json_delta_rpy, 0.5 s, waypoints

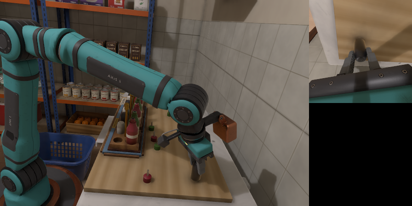R 755 -178 74, 30 14 -94, -43 90 0, 30. Camera 603 -657 472, 0 92 -39, 99 4 9

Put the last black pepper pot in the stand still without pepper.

{"arm": {"position": {"x": -117.6, "y": 53.0, "z": 134.5}, "grip": 0.20}}
